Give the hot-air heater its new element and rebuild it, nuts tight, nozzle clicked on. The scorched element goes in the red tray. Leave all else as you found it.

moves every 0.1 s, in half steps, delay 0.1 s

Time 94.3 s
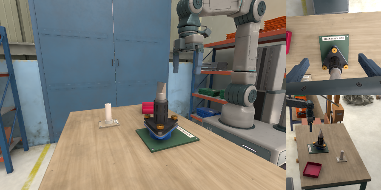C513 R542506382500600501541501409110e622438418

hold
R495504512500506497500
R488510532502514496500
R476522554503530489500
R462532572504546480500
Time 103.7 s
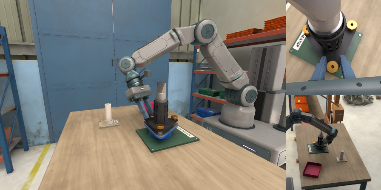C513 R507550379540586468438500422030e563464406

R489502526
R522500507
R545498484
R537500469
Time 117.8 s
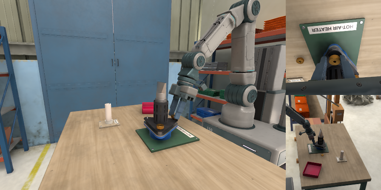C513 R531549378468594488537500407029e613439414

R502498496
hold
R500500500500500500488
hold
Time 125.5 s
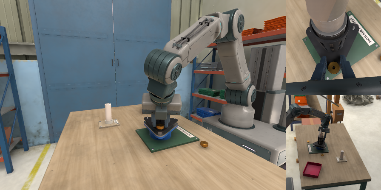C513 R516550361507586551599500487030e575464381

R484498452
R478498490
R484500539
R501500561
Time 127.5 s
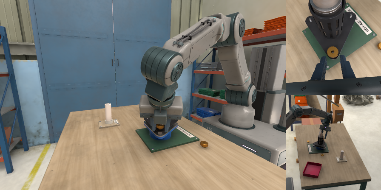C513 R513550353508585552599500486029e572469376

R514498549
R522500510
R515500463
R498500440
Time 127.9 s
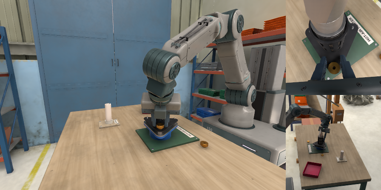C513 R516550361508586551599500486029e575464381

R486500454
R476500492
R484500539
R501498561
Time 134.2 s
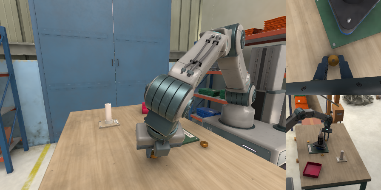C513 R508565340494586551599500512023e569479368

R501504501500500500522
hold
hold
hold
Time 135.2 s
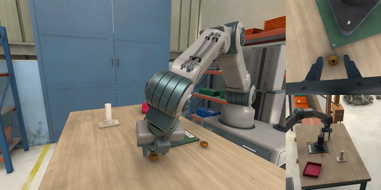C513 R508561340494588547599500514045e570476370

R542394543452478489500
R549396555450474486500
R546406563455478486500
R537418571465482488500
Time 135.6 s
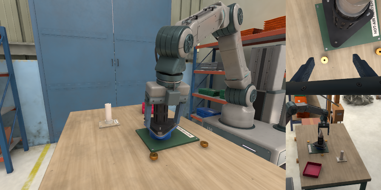C513 R516540349495598517596500529085e582454394

R513452580479490492500
R488484583
R478504571
R480508553
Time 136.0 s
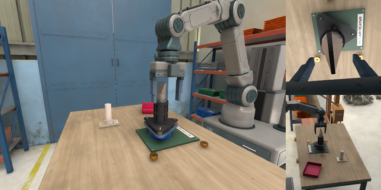C513 R520529365499600500593501537085e593445409

R488504529
hold
hold
hold
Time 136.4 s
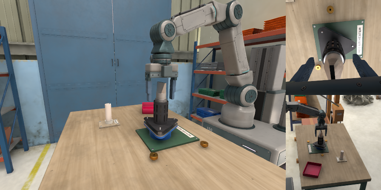C513 R517530372500600500593500537085e592445411

R500500500500500500475
R501500499500500500460
R501500499501500499460
R500500500500500500485
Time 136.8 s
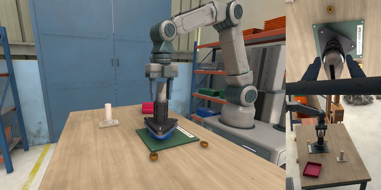C513 R517530372500600500593500537045e592445411

R500500500500500500500
R500498500
R500488500
R500474500
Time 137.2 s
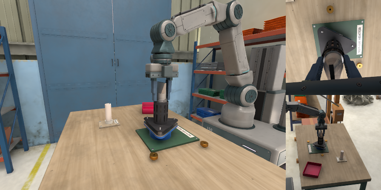C513 R517530372500600500593500537044e592445410

R500462500
R500456500
R500440500
R500428500
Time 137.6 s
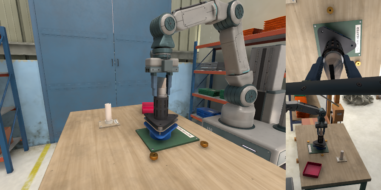C513 R517524372500600500593500537044e593445411

R501422501
R500420500
R501416499
R503418495
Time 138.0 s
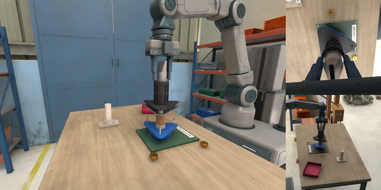C513 R517509372500600500593499537044e596444411

R511432479
R519450459
R527472443
R532488439
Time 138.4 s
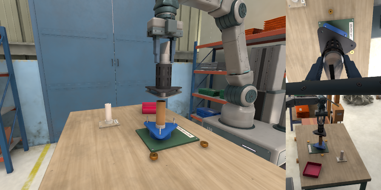C513 R519495368500600500593500537044e596444410

R532498439
R532504439
R529510439
R529518442
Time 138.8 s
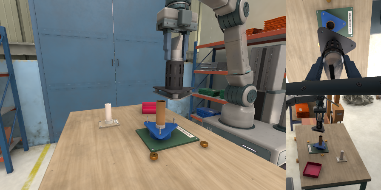C513 R525495354500600500593500537044e597444406

R529526445
R528532448
R525538453
R522544459
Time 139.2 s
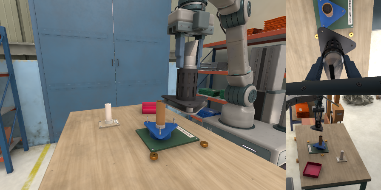C513 R531501342500600500593500537044e596445403

R517552466
R514556471
R511558479
R509560486
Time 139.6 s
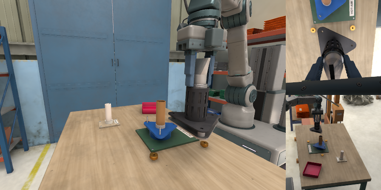C513 R535513334500600500593500537044e595446399

R506562492
R503562497
R501556501
R501548501
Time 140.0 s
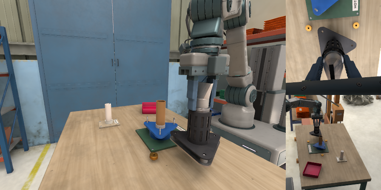C513 R536528332500600500593500537044e592448397

R501536501
R501524501
R500516503
R500512500
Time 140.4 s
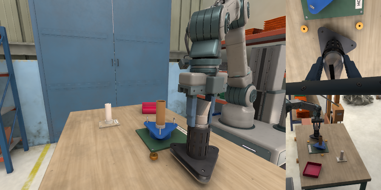C513 R537537332500600500593500537044e590449396

R500512500
R501512501
R500506503
hold
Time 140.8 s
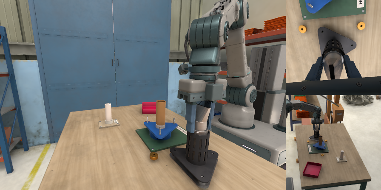C513 R537541332500600500593500537044e589449395

hold
R500496500
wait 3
R501500501500500500540
hold
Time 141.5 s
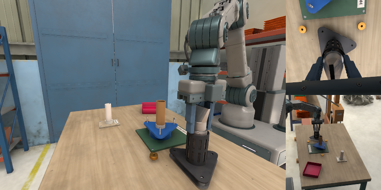C513 R536541332500600500593500537044e589450395

hold
R500500500
R499500501
R494494514
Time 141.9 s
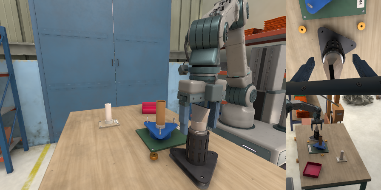C513 R536541332500600500593500537084e589449395

R485486532
R471478561
R457476584
R446488599
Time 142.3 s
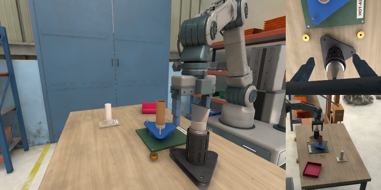C513 R532537341500600500593500537084e590448399

R445506603500500500481
R449514599
R457510590
R469504571
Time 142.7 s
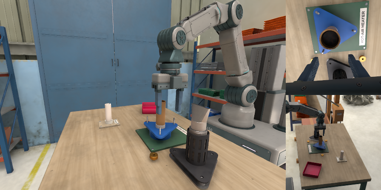C513 R521538363500600500593500537065e590447407

R477500553
R490498531
R497500511501500499466
hold
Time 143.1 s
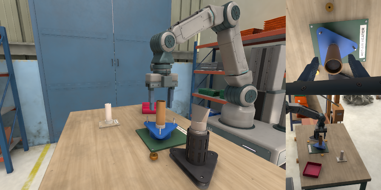C513 R517538372500600500593500537064e589446410

R499500499500500500500
hold
hold
hold
R500480500
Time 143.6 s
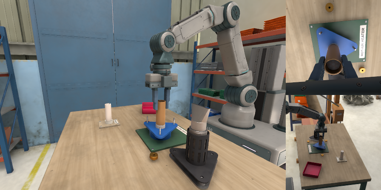C513 R517539372500600500593500537035e589446410

R500456500
R500430500
R500414500
R497404500
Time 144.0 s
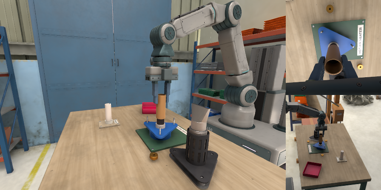C513 R517530372500600500593500537035e592445411

R488408495
R453436478
R419470460
R399510451
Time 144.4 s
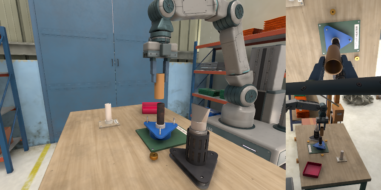C513 R513512370500600500593500537035e591446410

R402542451
R426580462
R452608476
R478620490
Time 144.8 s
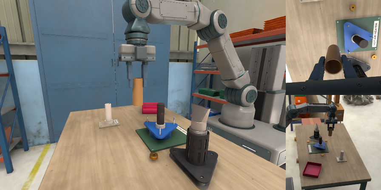C513 R494519361501600500593499537035e571458403

R493618495
R500598500
R500574500
R501548501
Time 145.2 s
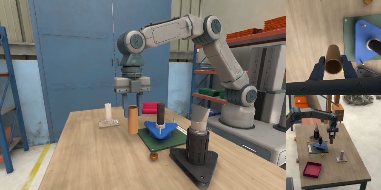C513 R491543359500600500593500537035e566463401

R500532500
R500522500
R500520500
hold
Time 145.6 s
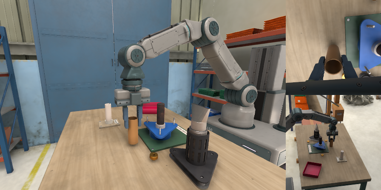C513 R491551359500600500593500537035e564464401

R500504500500500500540
hold
hold
hold
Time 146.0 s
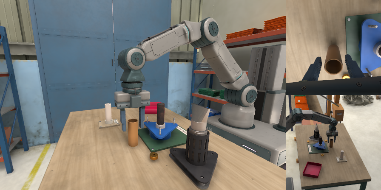C513 R491553359500600500593500537067e564465400

hold
hold
R495490518492500497500
R488478538481500493500
R491464562467500487500
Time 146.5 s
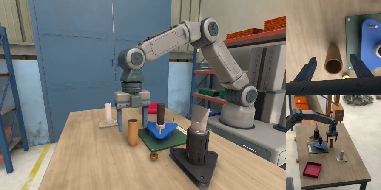C513 R491552360501600498593500537075e564465402

R505456568454500482485
R532460563446500479500
R557468548443500478500
R577472538443500478500
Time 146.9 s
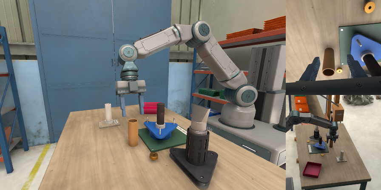C513 R493544373513594468593500537060e564461420

R588474529446500479500
R588484505460500482500
R578496476477498489500
R556504458490498495500
